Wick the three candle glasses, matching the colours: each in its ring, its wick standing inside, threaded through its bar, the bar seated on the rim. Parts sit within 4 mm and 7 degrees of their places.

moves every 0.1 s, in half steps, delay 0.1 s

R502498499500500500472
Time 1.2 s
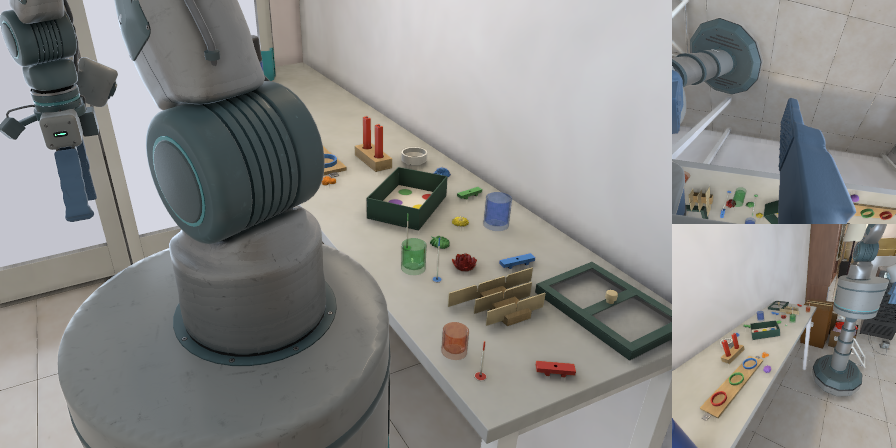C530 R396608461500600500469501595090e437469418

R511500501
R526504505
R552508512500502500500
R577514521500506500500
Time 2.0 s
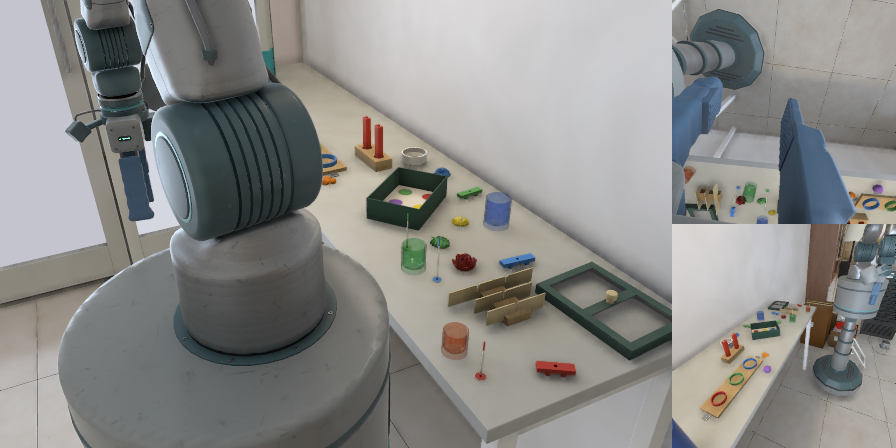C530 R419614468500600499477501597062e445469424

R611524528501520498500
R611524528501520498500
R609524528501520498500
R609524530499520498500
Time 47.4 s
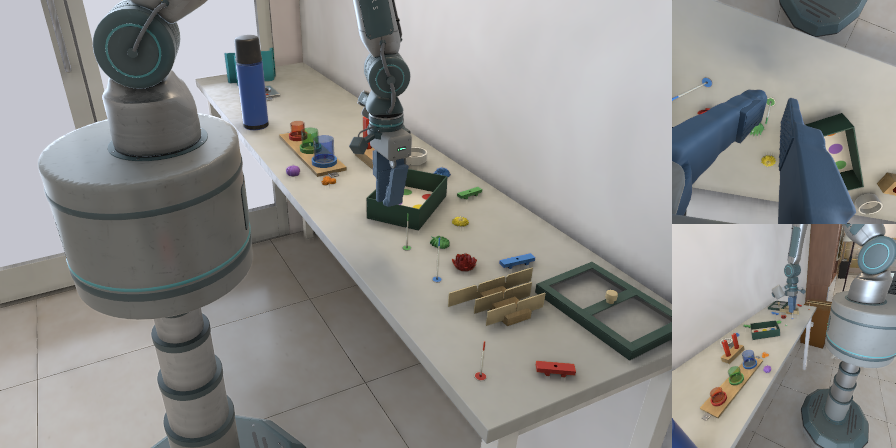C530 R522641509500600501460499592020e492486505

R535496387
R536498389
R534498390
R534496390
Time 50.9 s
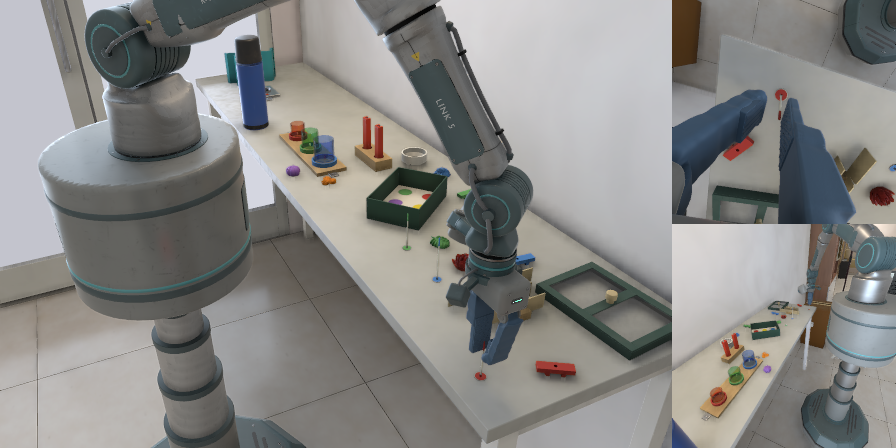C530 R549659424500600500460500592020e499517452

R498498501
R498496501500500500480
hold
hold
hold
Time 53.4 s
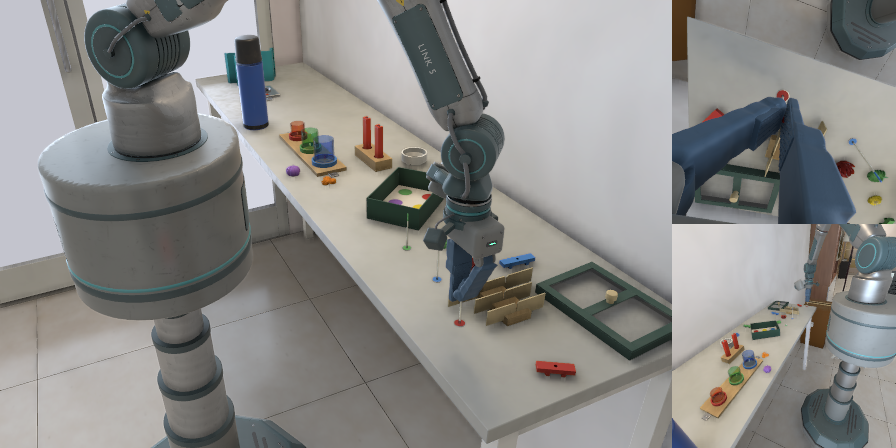C530 R543646443500600499460501592001e496501462

R463488605
R463488607
R463490607
R463490607
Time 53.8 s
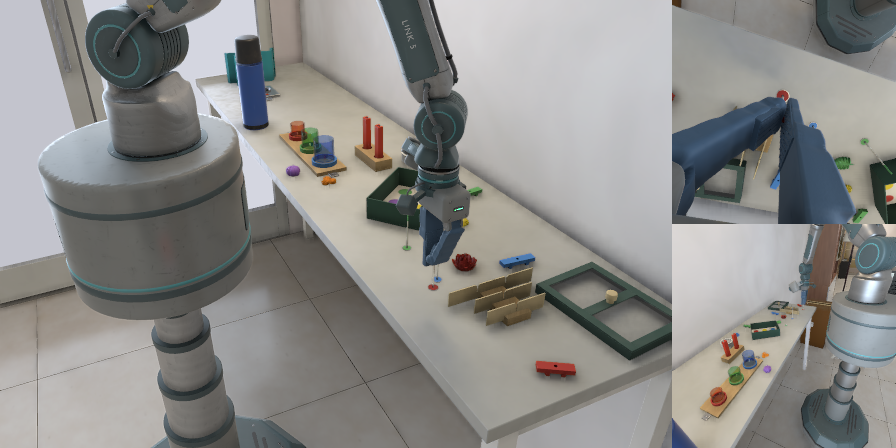C530 R535644465500600499460501592001e495494475

R463490605
R463490605
R463490607
R463488607
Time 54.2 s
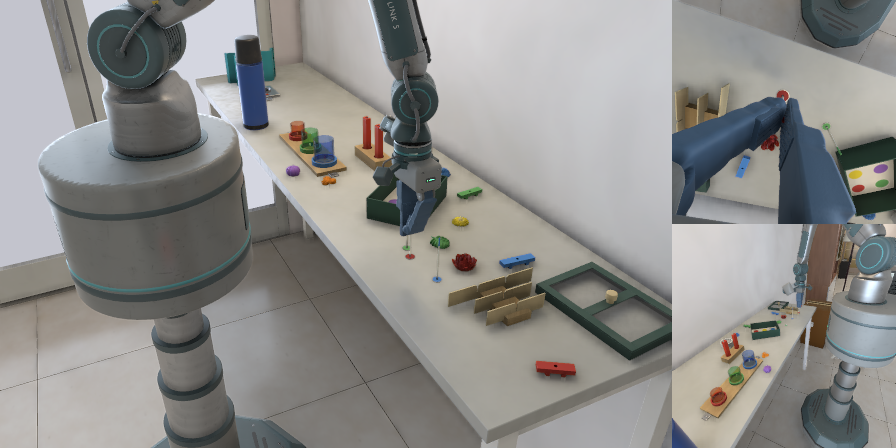C530 R528643487500600499460501592001e494489489

R463488607
R463490607504500499500
R463490607
R463490605
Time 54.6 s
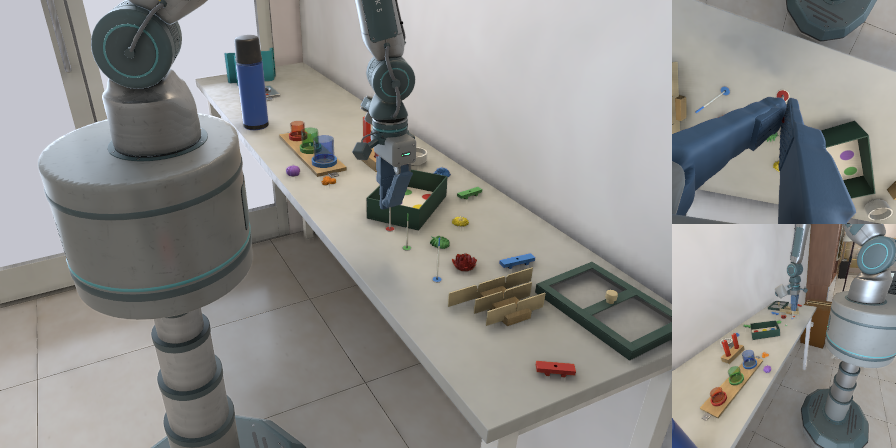C530 R519641512500600499460501592001e490485508

R463490607
R463490607
R463488607
R463488605
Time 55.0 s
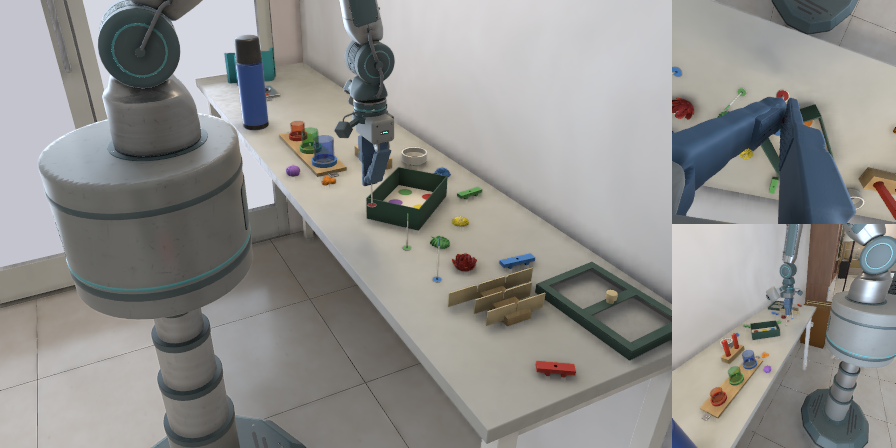C530 R511639534500600499460501592001e485483524

R463490607
R465490606
R465490606
R464488605
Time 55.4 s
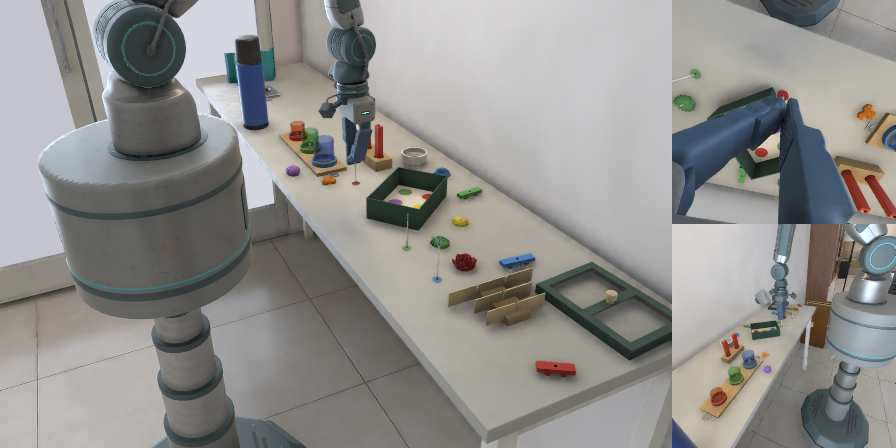C530 R504637557500600499460501592001e477482539

R465488606
R465488606
R464490605
R464490605
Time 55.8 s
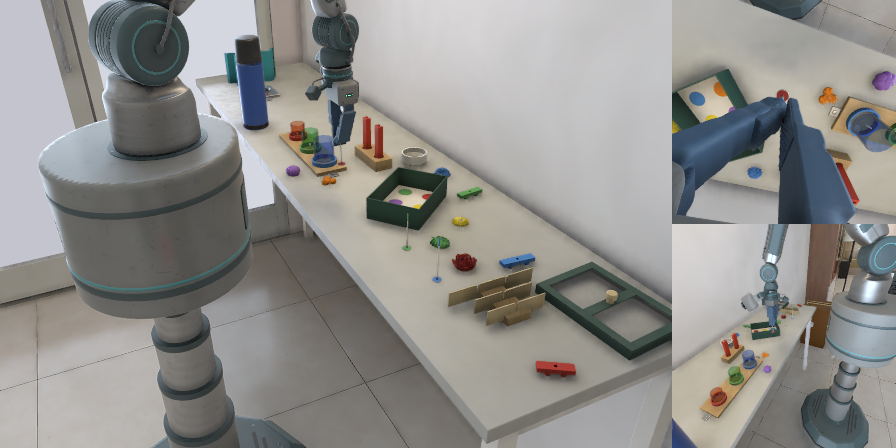C530 R497635576500600499460501592001e470483548

R464488605
R464488605
R464488603
R464488603
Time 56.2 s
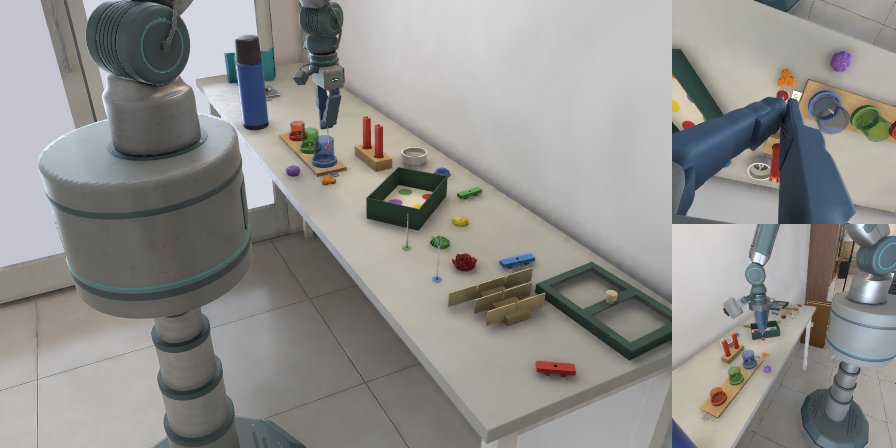C530 R488633601500600499460501592001e460486561

R464488603
R466488602
R466488602
R464488603
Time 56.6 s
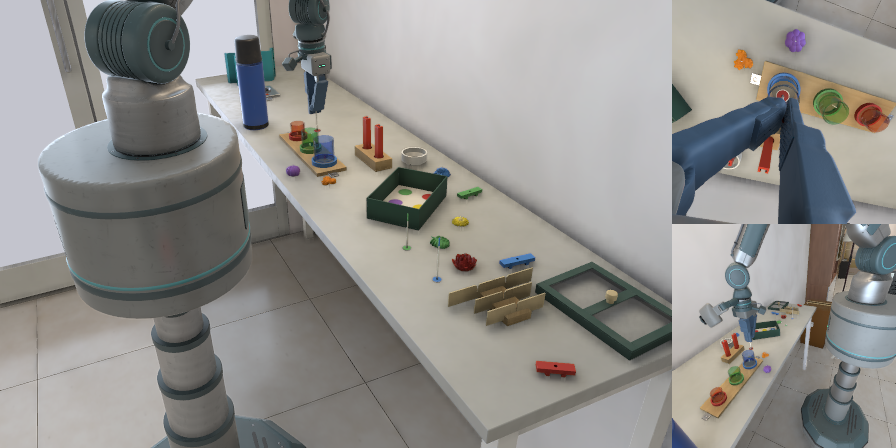C530 R481632624500600499460501592001e454492570

R464490603
R464492603
R463494601
R463500601
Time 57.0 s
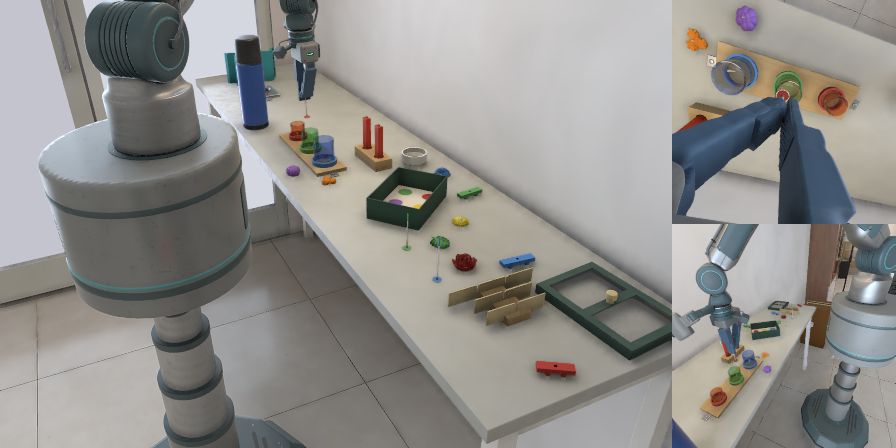C530 R473631646500600499460501592001e448501580

R465508598
R470524588
R475536570
R483538543
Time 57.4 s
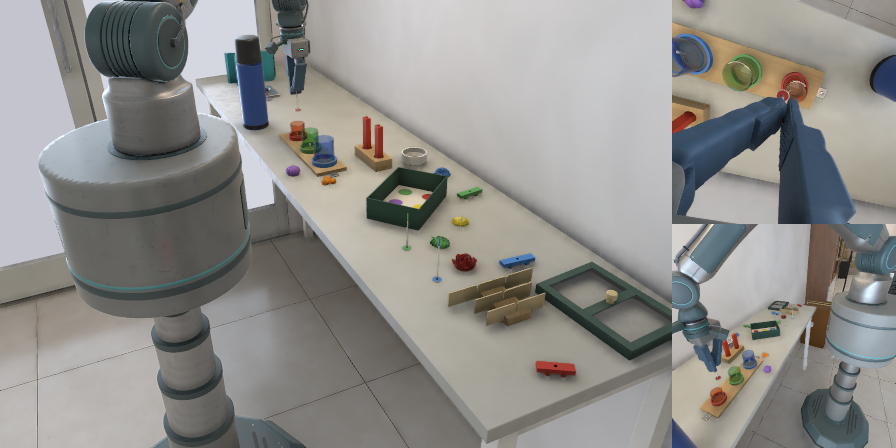C530 R467636665500600499460501592001e445516589

R493532517
R499516502
R499504496
hold
